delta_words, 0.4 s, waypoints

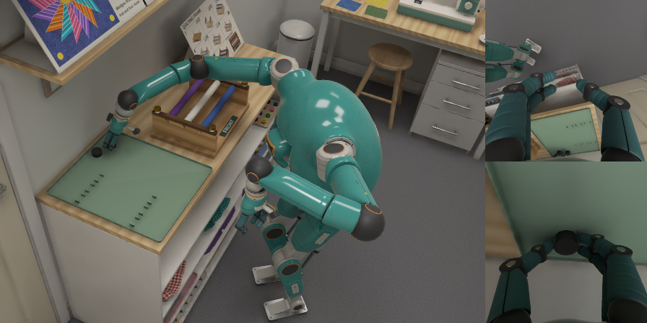R -390 1378 1470, -34 94 6, -20 -1 -98, 36, tips 0 -28 145, 12 25 146, -12 25 147. L 123 1186 943, 0 100 0, -70 0 -71, 30, tips 0 24 145, 12 -23 147, -12 -23 147. Base. Camera 1403, 6 70 71, 100 -8 0

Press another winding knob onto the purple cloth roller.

R down 2 away 1 tipaway 0 close 6t500505499i500496500m500496499 L right 0 open 1t500499500i500500500m500500499 B500500500
